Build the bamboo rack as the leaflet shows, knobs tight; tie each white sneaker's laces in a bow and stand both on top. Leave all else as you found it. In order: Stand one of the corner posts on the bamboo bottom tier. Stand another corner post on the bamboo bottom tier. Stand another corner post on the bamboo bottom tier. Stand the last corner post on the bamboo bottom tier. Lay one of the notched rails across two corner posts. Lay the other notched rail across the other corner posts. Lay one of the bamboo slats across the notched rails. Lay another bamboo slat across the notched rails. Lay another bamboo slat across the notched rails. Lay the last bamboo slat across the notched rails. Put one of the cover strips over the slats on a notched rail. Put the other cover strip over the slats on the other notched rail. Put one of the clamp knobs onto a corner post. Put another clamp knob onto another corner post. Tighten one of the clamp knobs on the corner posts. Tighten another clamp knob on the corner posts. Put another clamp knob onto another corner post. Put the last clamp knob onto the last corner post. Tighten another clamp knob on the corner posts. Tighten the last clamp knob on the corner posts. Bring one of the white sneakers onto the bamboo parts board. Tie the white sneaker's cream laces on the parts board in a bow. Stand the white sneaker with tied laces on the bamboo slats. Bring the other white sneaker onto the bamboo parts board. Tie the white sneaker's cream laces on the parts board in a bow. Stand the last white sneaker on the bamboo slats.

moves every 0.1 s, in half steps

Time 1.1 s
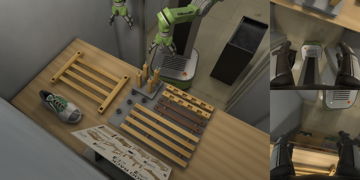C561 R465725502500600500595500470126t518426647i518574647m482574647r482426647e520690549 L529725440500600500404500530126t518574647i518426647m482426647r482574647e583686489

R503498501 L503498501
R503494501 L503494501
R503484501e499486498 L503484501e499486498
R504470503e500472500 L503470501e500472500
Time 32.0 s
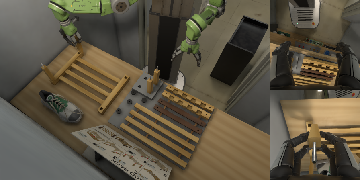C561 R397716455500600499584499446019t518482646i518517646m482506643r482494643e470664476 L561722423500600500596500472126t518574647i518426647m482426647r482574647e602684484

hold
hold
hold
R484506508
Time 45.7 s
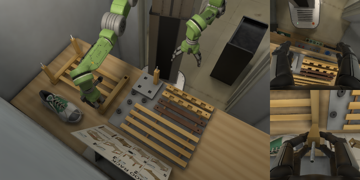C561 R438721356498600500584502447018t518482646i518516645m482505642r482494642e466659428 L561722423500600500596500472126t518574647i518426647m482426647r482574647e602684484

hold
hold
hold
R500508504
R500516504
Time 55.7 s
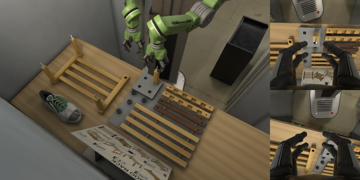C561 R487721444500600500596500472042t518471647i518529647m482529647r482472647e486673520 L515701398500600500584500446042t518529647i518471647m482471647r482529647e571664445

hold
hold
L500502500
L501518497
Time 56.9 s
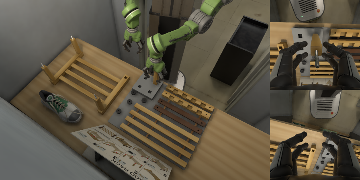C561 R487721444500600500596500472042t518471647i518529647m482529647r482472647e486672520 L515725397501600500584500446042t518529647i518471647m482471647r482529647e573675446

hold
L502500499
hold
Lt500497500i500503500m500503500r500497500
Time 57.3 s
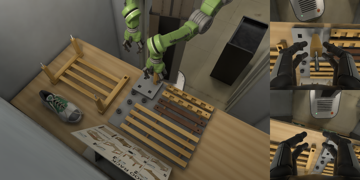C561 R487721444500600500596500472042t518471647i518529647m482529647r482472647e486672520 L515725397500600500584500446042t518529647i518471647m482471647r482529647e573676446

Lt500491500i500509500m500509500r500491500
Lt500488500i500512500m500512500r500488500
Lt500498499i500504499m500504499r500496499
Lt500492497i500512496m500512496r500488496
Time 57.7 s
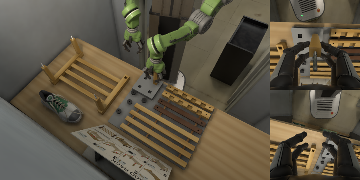C561 R487721444500600500596500472042t518471647i518529647m482529647r482472647e486672520 L515725397500600500584500446023t518520647i518480647m482481647r482519647e573676446

Lt500496500i500504500m500504500r500496500
Lt500494499i500507498m500507498r500493498
Lt500489496i500516494m500512495r500488495
L501496502t500484493i500525489m500520491r500480491
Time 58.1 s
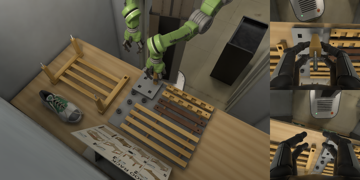C561 R487721444500600500596500472042t518471647i518529647m482529647r482472647e486672520 L515725397500600500584500446019t518518646i518483646m482492642r482508642e573676446

L501478502m500516493r500484493
L499456503t500483493i500525489m500512495r500488495
L488444508
L473446518t500484494i500523490m500511495r500489495
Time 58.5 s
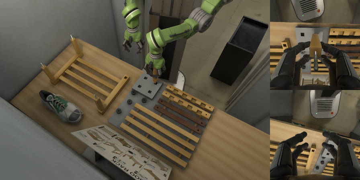C561 R487721444500600500596500472042t518471647i518529647m482529647r482472647e486672520 L514716398500600499584500446018t518517646i518483646m482494642r482506642e572673446

L444464536
L418484542t500485494i500521491m500509496r500491496
L405494517t500486495i500520492m500508497r500492497
L401494483501500502500t500487495i500519493m500507497r500493497
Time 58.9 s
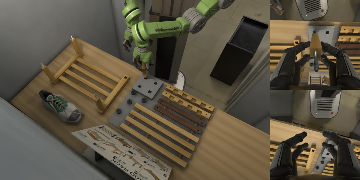C561 R487721444500600500596500472042t518471647i518529647m482529647r482472647e486672520 L497713404501600500584499446018t518518646i518483646m482494643r482506643e563670442

L402498472i500518493m500506497r500494497
L408504480t500488495i500517493m500505497r500495497
L424508501t500489496i500516494m500504498r500496498
L445508520e464490496
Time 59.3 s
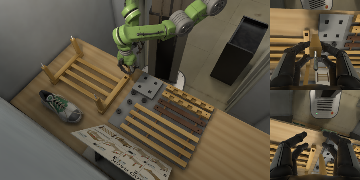C561 R486721444500600500596500472042t518471647i518529647m482529647r482472647e486672520 L479714402501600500584499446019t518518646i518483646m482494642r482506642e547668436

L473506521e484494504
L494502510
hold
hold
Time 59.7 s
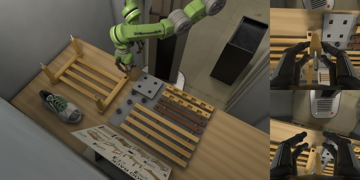C561 R487721444500600500596500472042t518471647i518529647m482529647r482472647e486672520 L476715404500600500584500446019t518518646i518483646m482494643r482506643e545667436

hold
hold
L485504510
L472512519498498501500
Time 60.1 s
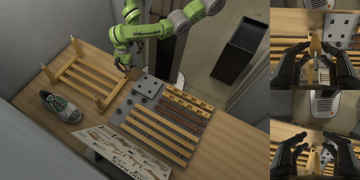C561 R487721444500600500596500472042t518471647i518529647m482529647r482472647e486672520 L475715404500600500584500446019t518518646i518483646m482494643r482506643e544667436

L473514521
L480514517
L490514507t500490496i500515495m500503499r500497499
L499512503
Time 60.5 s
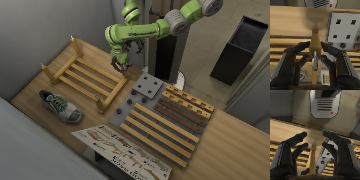C561 R486721444500600500596500472042t518471647i518529647m482529647r482472647e486672520 L470719407500600499585500447019t518518646i518483646m482494643r482506643e541668437

L503506501
hold
hold
Li500514495
L503500501m500503499r500497499
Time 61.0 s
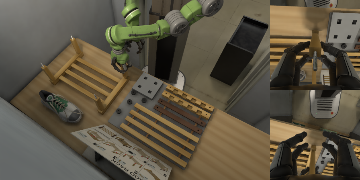C561 R486721444500600500596500472042t518471647i518529647m482529647r482472647e486672520 L470720407500600499585500447019t518518646i518483646m482494643r482506643e541668437

L503508501
L503516501t500491497
L503520501
L503518501
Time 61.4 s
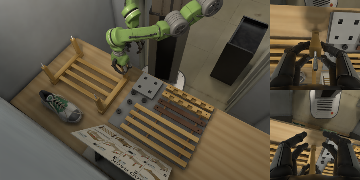C561 R486721444500600500596500472042t518471647i518529647m482529647r482472647e486672520 L470723407500600499585500447019t518518646i518483646m482493643r482507643e541669437

L503510501
hold
Li500513495m500502499r500498499
hold
Lt500493498i500510497m500501500r500499500
Lt500498499i500503499
Lt500501500i500499500m500499500r500501500
Lt500501500i500499500m500499500r500501500
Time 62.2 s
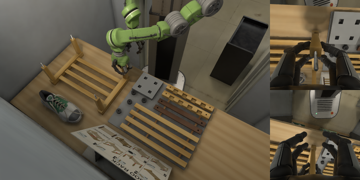C561 R487721444500600500596500472042t518471647i518529647m482529647r482472647e486672520 L470724407500600499585500447022t518519647i518482647m482493643r482507643e541670437

Lt500502500i500498500m500498500r500502500
Lt500502500i500498500m500497500r500503500
Lt500505500i500495500m500491501r500509501
Lt500509500i500490500m500483502r500517502
Lt500507500i500492500m500484503r500516503
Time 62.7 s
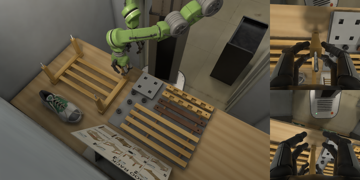C561 R486721444500600500596500472042t518471647i518529647m482529647r482472647e486672520 L470724407500600499585500447033t518525647i518476647m482484644r482516644e541670437

Lm500488502r500512502
hold
Lm500497500r500503500
Lm500498500r500502500
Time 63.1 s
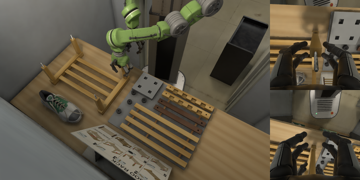C561 R486721444500600500596500472042t518471647i518529647m482529647r482472647e486672520 L470724407500600499585500447042t518529647i518471647m482472646r482528646e541670437

hold
hold
L503492501
L503482501
L501470502
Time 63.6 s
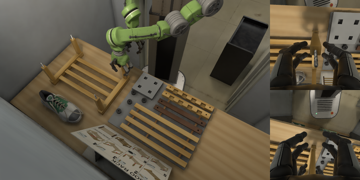C561 R486721444500600500596500472042t518471647i518529647m482529647r482472647e486672520 L470722407500600499585500447042t518529647i518471647m482471646r482529646e541670437

L501458502
L503442501
L504426500
L515414499
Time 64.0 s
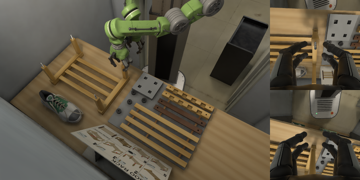C561 R486721444500600500596500472042t518471647i518529647m482529647r482472647e486672520 L471709407499600499585500447042t518529647i518471647m482471646r482529646e541665437

L530414498500504500500
L563444496501510497500
Re500502500 L597478495501514497500e573482519
Re500504500 L613498491501516497500e589490524
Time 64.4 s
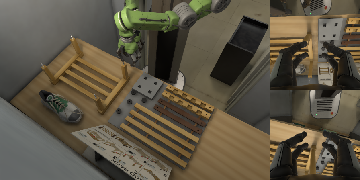C561 R486721444500600500596500472042t518471647i518529647m482529647r482472647e486672520 L485699406499600499580501441042t518529647i518471647m482471646r482529646e549660438

L614500486501516497500
L612502476501518497500
L606502466501520497500
L601502457501518497500e552506514
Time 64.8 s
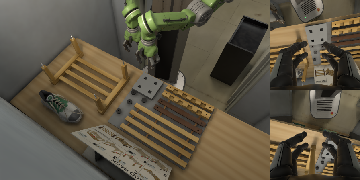C561 R487721444500600500596500472042t518471647i518529647m482529647r482472647e487673520 L508699400498600500572501430042t518529647i518471647m482471646r482529646e566659443

L597502448500518496500e538510508
L585502434500516496500e520506494
L571502420501514497500e505498479
L564502411499512498500
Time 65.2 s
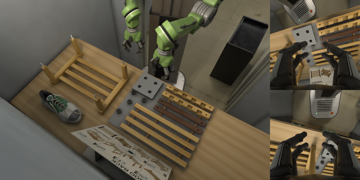C561 R487721444500600500596500472042t518471647i518529647m482529647r482472647e486673520 L524699385499600500564501423042t518529647i518471647m482471646r482529646e571661442

L562502407499512498500
L569500411499510498500
L576500420499508498500
L588500434499508498500
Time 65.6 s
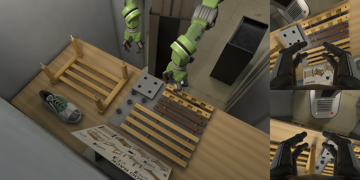C561 R487721444500600500596500472042t518471647i518529647m482529647r482472647e486673520 L538699367499600501558501419042t518529647i518471647m482471646r482529646e571658434

L600500449497508499500
L606500461497508499500
L609500471499508498500e524502494
L611500479499508498500e525502496
